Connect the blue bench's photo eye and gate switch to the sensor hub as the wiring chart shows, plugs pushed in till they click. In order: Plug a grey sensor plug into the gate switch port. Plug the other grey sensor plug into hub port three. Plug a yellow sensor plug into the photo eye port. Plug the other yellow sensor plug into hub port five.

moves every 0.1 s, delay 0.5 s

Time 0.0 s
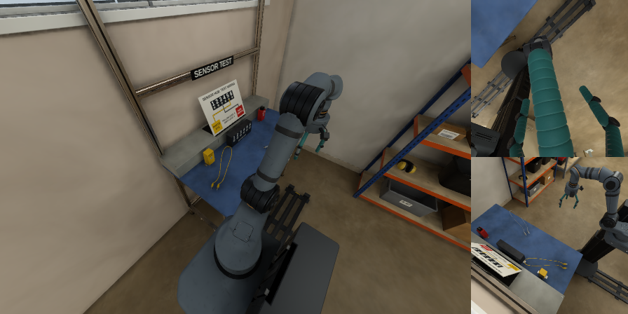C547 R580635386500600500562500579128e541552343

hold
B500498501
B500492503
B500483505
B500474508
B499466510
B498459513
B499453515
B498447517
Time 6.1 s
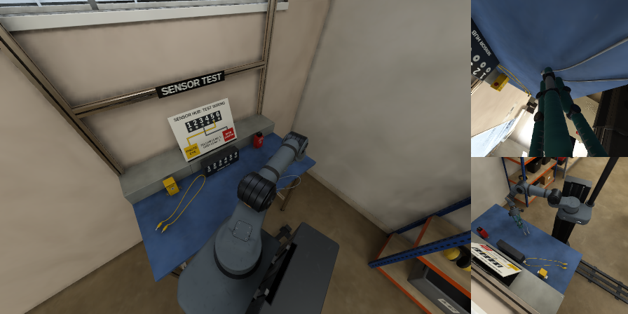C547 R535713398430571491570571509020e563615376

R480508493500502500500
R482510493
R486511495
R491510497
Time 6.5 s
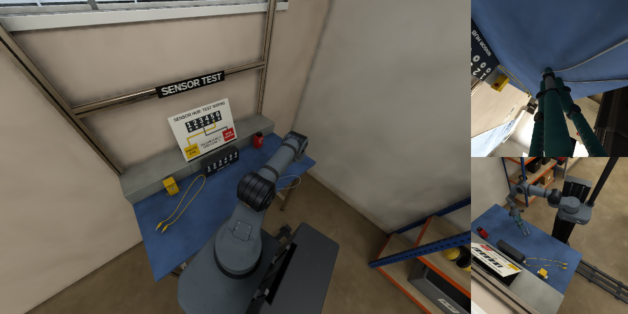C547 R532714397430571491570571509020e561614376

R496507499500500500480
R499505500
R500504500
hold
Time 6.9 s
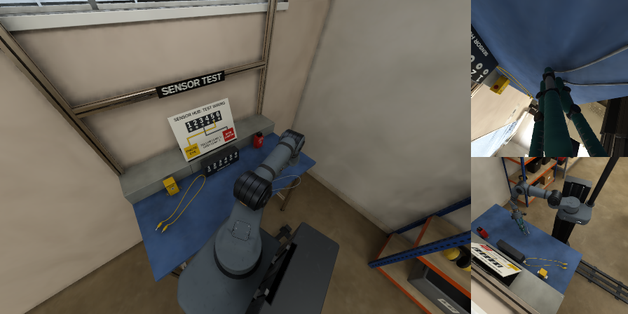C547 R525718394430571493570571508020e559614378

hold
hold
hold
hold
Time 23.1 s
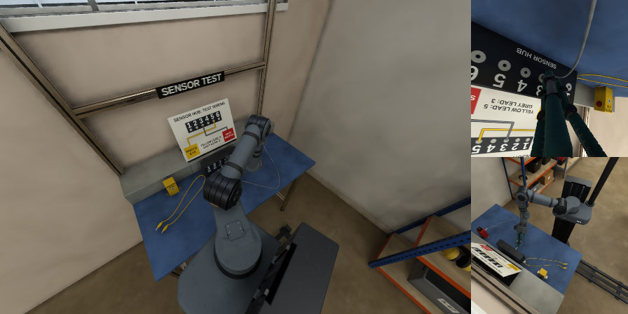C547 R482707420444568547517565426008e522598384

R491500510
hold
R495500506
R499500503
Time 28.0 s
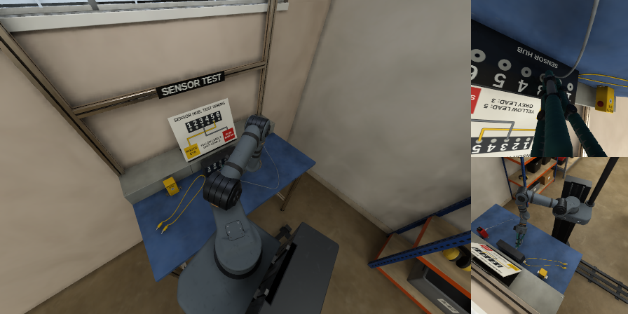C547 R482708420443567548516566427008e522599383

R502495498
R505487496
R510477491
R514469486
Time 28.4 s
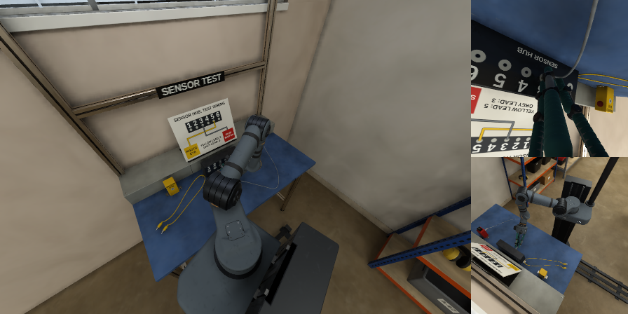C547 R482708420443567548516566427024e522599383

R517467482
R517468480
R515475482
R511484486
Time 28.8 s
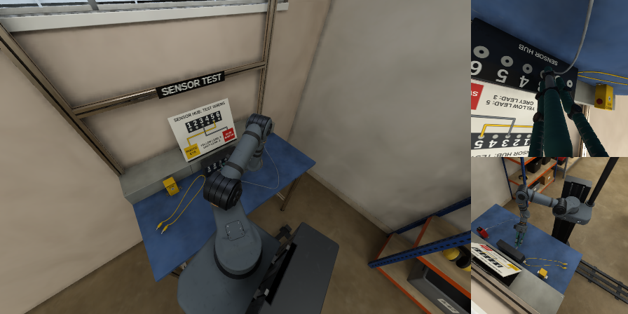C547 R484702418443567548516566427024e524593381

R506492492
Re504496501
hold
hold
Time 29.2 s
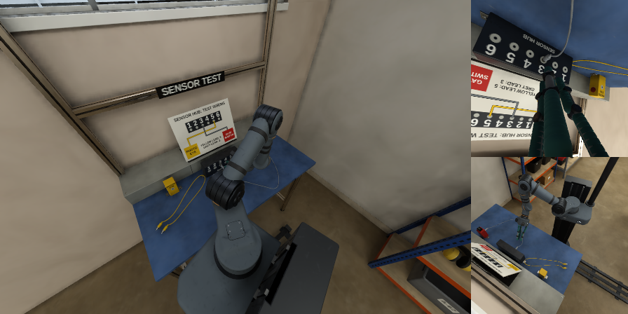C547 R491689410444567548516566427024e530580372

R500500500
B501503505
B503510516
B506519531
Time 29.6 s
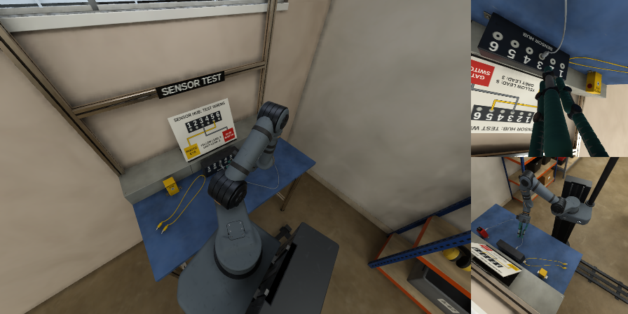C547 R492687408443567548516566427024e532578370

B509527545
R497499498500500499500 B512534556
B515539564
R500500500 B518542569
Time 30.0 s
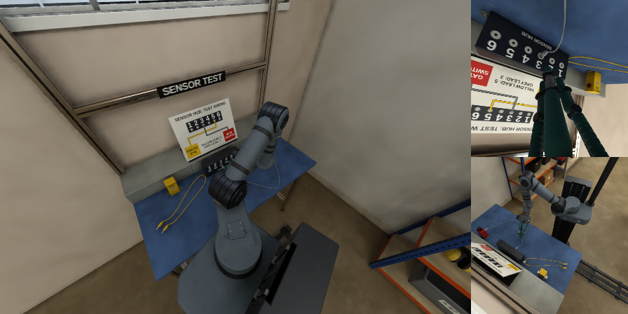C547 R492687408443567548516566426024e531578370

B521542572
B523540571
B524536567
B523531560
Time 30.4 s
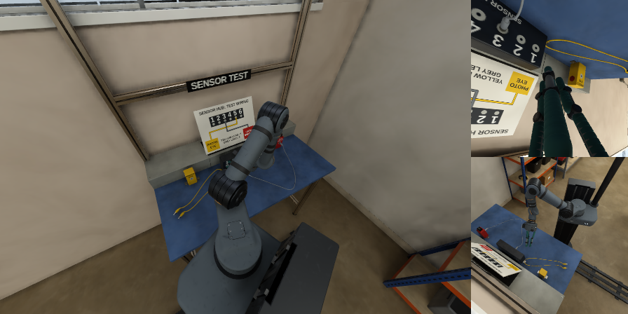C547 R492687408443567547516566426024e532578370

B519525550
B515518538
B510510524
B504504510
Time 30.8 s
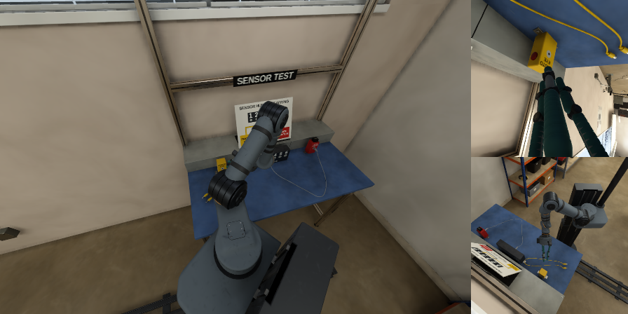C547 R493687408444567548517566426024e532578370

hold
hold
hold
hold
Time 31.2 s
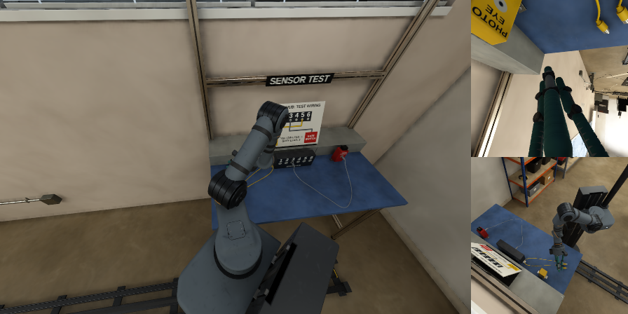C547 R493687408444568548517566426024e533578371

hold
hold
hold
R502502499501495499496
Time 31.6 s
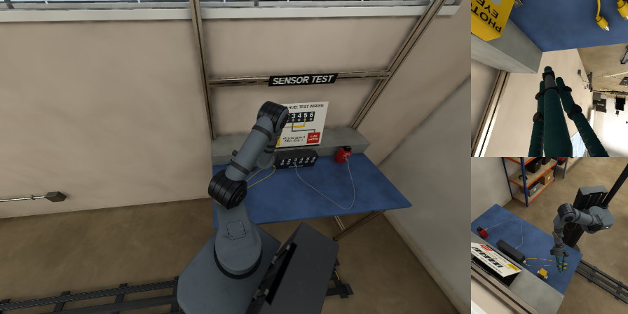C547 R492687408443567548516566426024e531578370

R503505498502488498500
R504509497502481497500
R506511495503477496500
R507513494505474496500
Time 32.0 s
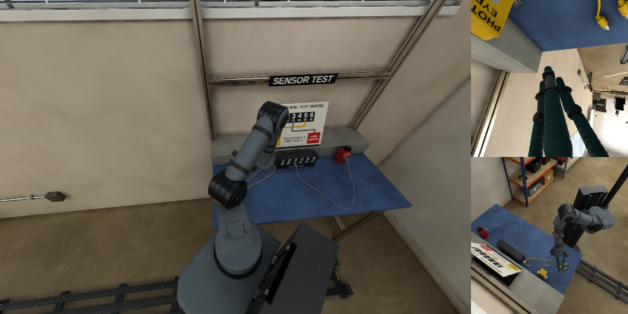C547 R492687408443567548516566426024e532578370

R506513494505473497500
R506513494505474497500
R506514494506474497500
R506514494506474498500
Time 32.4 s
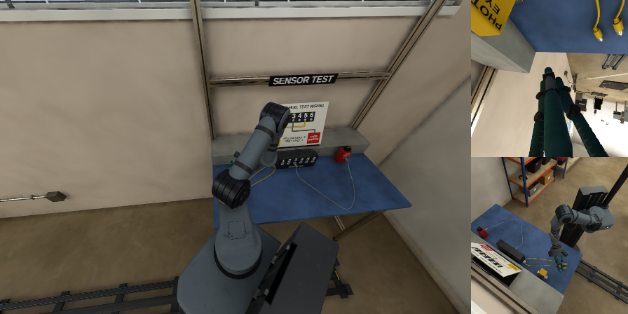C547 R494690406436569534537567436020e536581374

R506514494506474499500
R506515494506474499500
R505515494506474499500
R504516494506474500500
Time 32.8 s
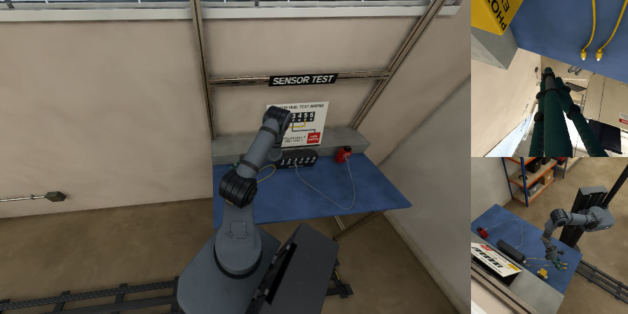C547 R497696404429570512562569462020e539588379

R504517494506475501500
R503517495505477502500
R501516496505480502500
R500513497504485501500
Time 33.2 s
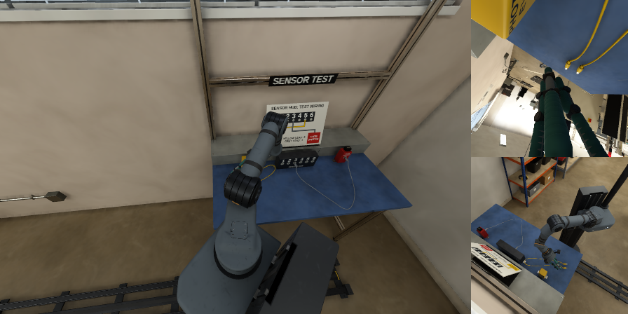C547 R500702401430570490571570496020e538598385

R499510498502491500500
R499505499501496500500
hold
hold
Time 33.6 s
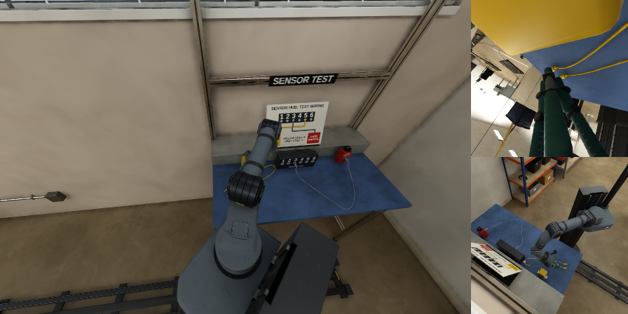C547 R501710399435570471565571526020e536609389

R500500500
R499501499500500500504
R495502496
R490505492500501500500
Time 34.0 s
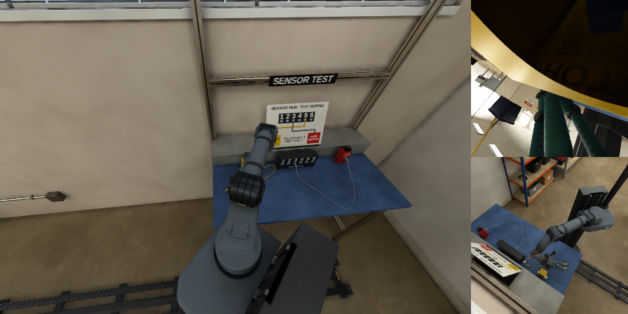C547 R501712398437570466562571533020e534613390

R487508487500502499500
R485510485500502499500
R486511487500502500500
R489512490
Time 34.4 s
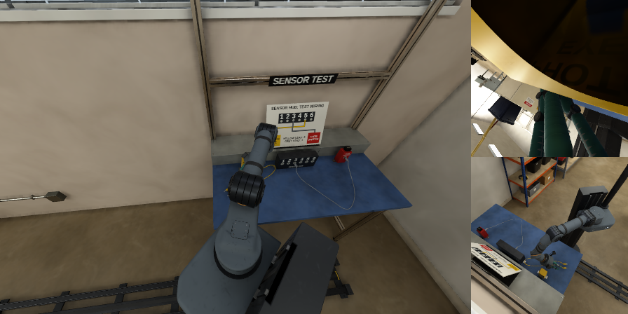C547 R500713397437570467562571533024e534612390

R493511493
R496508496500500500476
R499505499
R500505500
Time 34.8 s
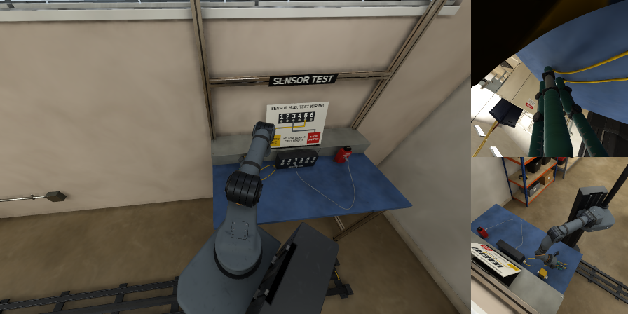C547 R494717392437571469563571531024e531612391

hold
hold
hold
hold
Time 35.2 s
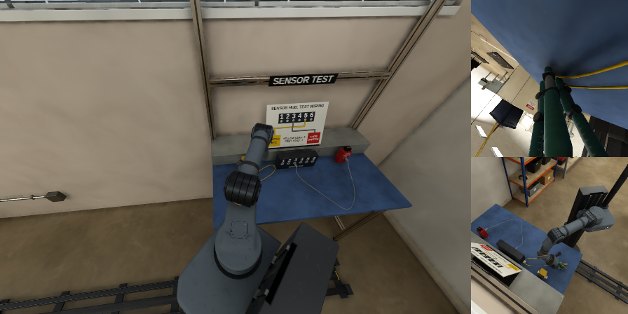C547 R492720390437571469563571531017e530614391

R500492500499505499500
R501482500497512498500
R506474502495519497500
R510473503492524498500
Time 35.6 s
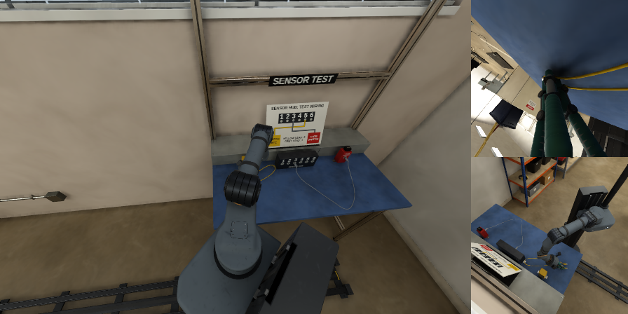C547 R492721390436571469563571531010e530615391

R513477505491527499500
R515483505491528500500
R516489505491527500500
R516493506491527501500
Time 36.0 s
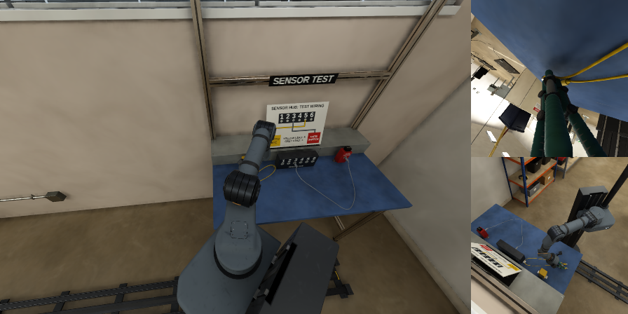C547 R493714390434572477570570517009e533606389

R517495507491527502500
R518497506492527502500
R519499506492528503500
R519500506493528504500
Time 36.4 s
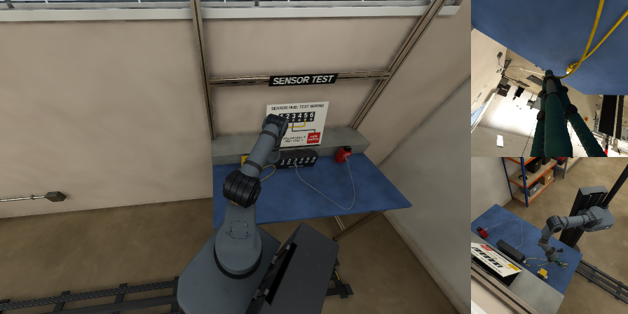C547 R499706392430571497570568478009e542597382

R519501507493527505500e523503486
R519502507493527505500
R519502508494528506500
R517502508496528507500
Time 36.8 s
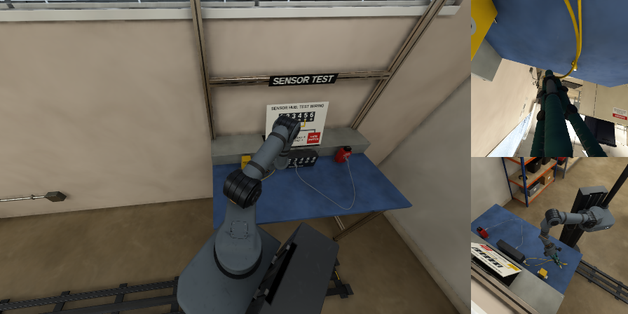C547 R507705395430569518550565443009e551596375

R515503509496527507500
R515504511496527508500
R513505512497525507500
R509506512499521506500
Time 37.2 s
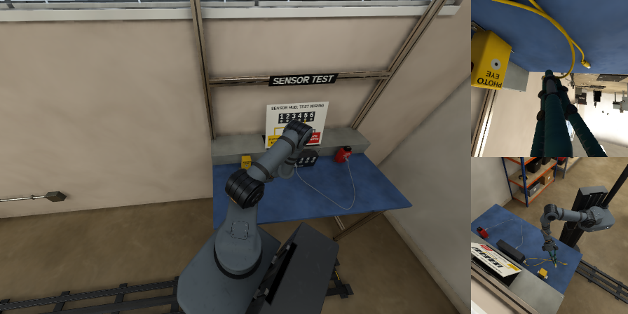C547 R515706398436566539516561422009e560597368

R504505511499515504500
R502504509500510503500
R501503505500505501500
R500501501500502500500
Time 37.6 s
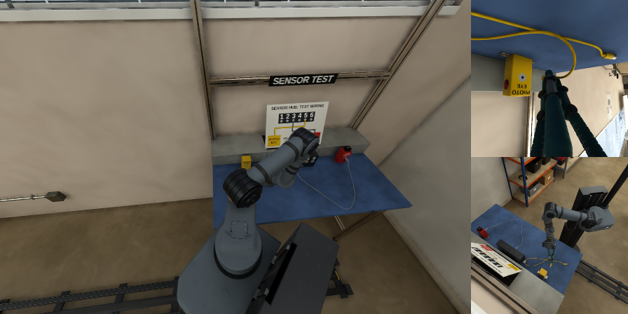C547 R521707403449562559477556421009e564602362

hold
hold
R499498507
R499496514
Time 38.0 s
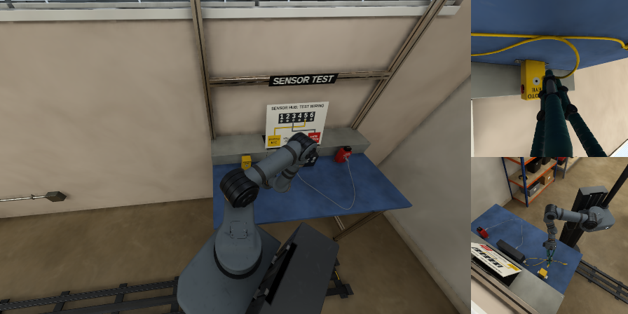C547 R523709406456560567461554426009e563606362

R499497514500501500500
R499498511
R499499508
R499500506
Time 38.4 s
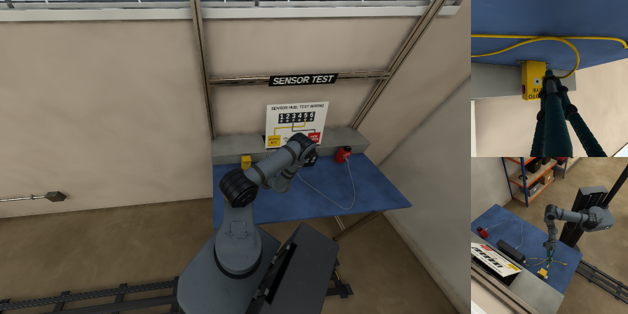C547 R523709408457560567461554426009e561606363

R499500506
R499500507
hold
hold
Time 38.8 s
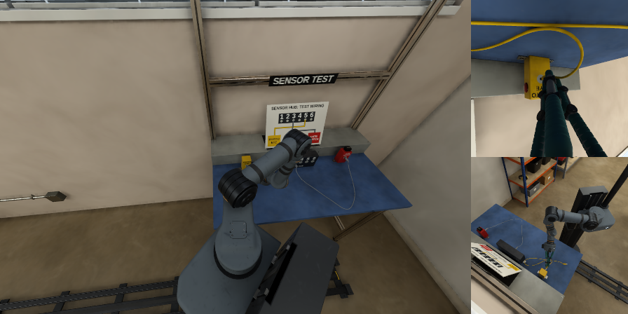C547 R522708413457560567460554426009e558604367

hold
R499500508
R498500512
R498500515
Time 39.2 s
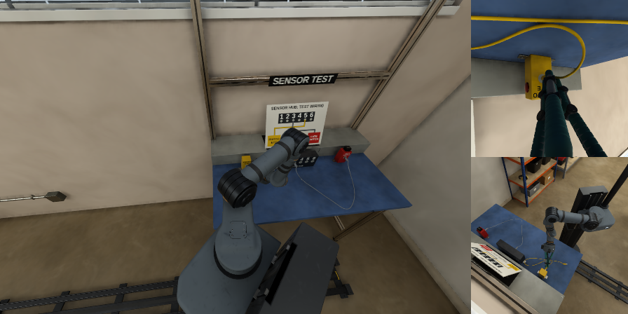C547 R522708415457561567460554426009e557604368

R498501516
hold
hold
R499501509
R500500504
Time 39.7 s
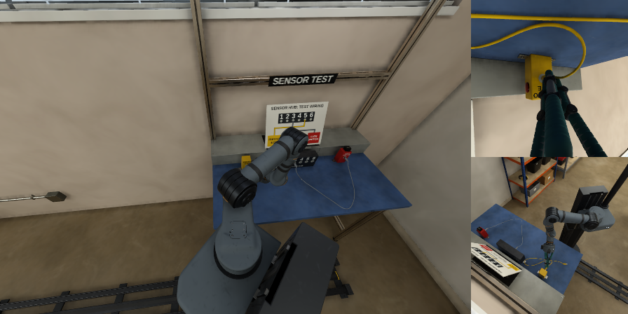C547 R522708417457561567460553425008e555604370

R500500501
R500500500
R500500499
hold
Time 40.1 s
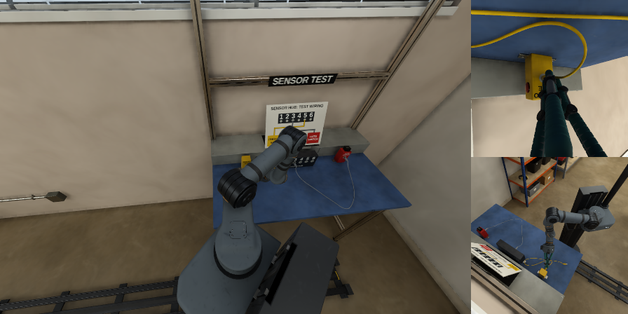C547 R522708417457562566461553425009e555603371

hold
R500500499500500500515
hold
hold
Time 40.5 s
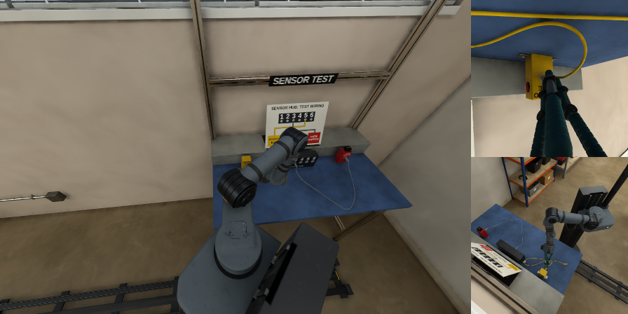C547 R522708416457560567460554426009e556604368

hold
hold
hold
hold
